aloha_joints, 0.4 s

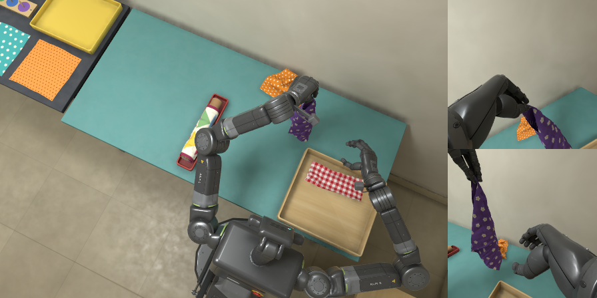R joints 109 60 -66 114 82 -54 62, 525 -143 342, 25 61 -75, 92 9 38, 46, tips 15 16 124, 21 77 125, 4 77 125, -13 77 122, -28 80 109. L joints 127 19 -57 67 68 -87 45, 597 64 502, 30 -30 -91, -94 8 -34, 0, tips 15 -39 125, 21 -51 126, 4 -47 126, -12 -47 122, -27 -49 110. Torso joints 187. Base. Camera 1 122 1626, 25 11 -96, 43 -90 1
[2.211, 0.339, -0.989, 1.174, 1.194, -1.527, 0.782, 0.00, 0.015, -0.039, 0.125, 0.021, -0.051, 0.126, 0.004, -0.047, 0.126, -0.012, -0.047, 0.122, -0.027, -0.049, 0.110, 1.910, 1.053, -1.159, 1.982, 1.436, -0.943, 1.075, 0.48, 0.015, 0.016, 0.124, 0.021, 0.077, 0.125, 0.004, 0.077, 0.125, -0.013, 0.077, 0.122, -0.028, 0.080, 0.109, 0.187, 0.000, 0.000, 0.000]

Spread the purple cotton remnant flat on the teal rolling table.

[2.211, 0.339, -0.988, 1.175, 1.194, -1.527, 0.783, 0.00, 0.016, -0.055, 0.120, 0.020, -0.043, 0.123, 0.005, -0.044, 0.124, -0.012, -0.048, 0.122, -0.027, -0.049, 0.110, 1.910, 1.053, -1.159, 1.982, 1.436, -0.943, 1.075, 0.48, 0.015, 0.016, 0.124, 0.021, 0.077, 0.125, 0.004, 0.077, 0.125, -0.012, 0.078, 0.122, -0.028, 0.080, 0.109, 0.187, -0.036, 0.092, 0.000]
